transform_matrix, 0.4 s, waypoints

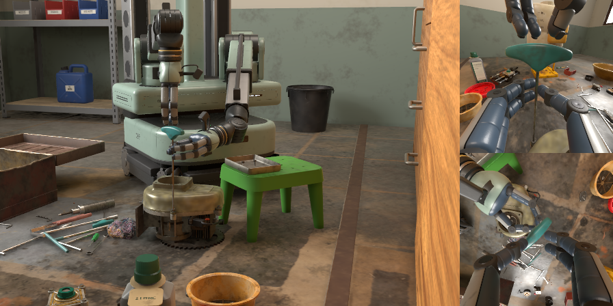R 634 -360 366, 0 0 -100, 89 -46 0, 26, tips 0 -22 145, 12 21 147, -12 21 147. L 631 -353 276, 34 -93 -11, -94 -34 0, 1, tips 0 10 145, 12 -8 146, -12 -8 147. Camera 1989 -900 585, -87 45 -21, 46 89 0
right matrix: 0.462 0.887 -0.003 0.634 0.887 -0.462 -0.002 -0.360 -0.003 -0.002 -1.000 0.366; gripper: 0.026; thumb: 0.000 -0.022 0.145; index: 0.012 0.021 0.147; middle: -0.012 0.021 0.147
left matrix: 0.035 -0.940 0.340 0.631 -0.100 -0.342 -0.934 -0.353 0.994 -0.001 -0.106 0.276; gripper: 0.001; thumb: 0.000 0.010 0.145; index: 0.012 -0.008 0.146; middle: -0.012 -0.008 0.147

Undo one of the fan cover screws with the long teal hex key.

right matrix: 0.939 0.344 -0.004 0.634 0.344 -0.939 0.002 -0.360 -0.003 -0.003 -1.000 0.352; gripper: 0.027
left matrix: 0.036 -0.940 0.340 0.631 -0.100 -0.342 -0.934 -0.352 0.994 -0.001 -0.106 0.276; gripper: 0.000; thumb: 0.000 0.005 0.143; index: 0.012 -0.004 0.145; middle: -0.012 -0.003 0.145
